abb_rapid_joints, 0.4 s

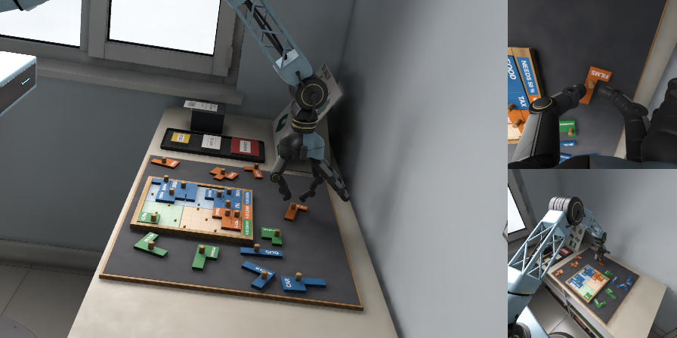R joints -17 58 -6 78 7 40 9, 855 181 65, 7 0 -100, 100 0 7, 20, tips 0 -23 176, 30 125 156, 0 20 178, -30 125 157. Torso joints 579. Base. Camera 622 -1199 706, 8 92 -39, 99 -2 15
MoveAbsJ [-17.0,58.3,-6.3,78.4,6.6,39.5,8.9], vmax, fine, tool0;
g_MoveTo 19.9;
Set_thumb [0.0,-22.9,175.8];
Set_index [30.3,125.2,156.4];
Set_middle [0.0,20.3,178.3];
Set_ring [-30.3,124.8,156.8];
Set_torso [578.7];
Set_base [0.0,0.0,0.0];

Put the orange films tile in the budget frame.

MoveAbsJ [-16.8,60.0,-6.1,77.9,6.7,38.4,8.8], vmax, fine, tool0;
g_MoveTo 12.0;
Set_thumb [0.0,-17.9,175.8];
Set_index [30.3,125.2,156.3];
Set_middle [0.0,15.3,178.3];
Set_ring [-30.3,124.7,156.9];
Set_base [0.1,0.0,0.0];
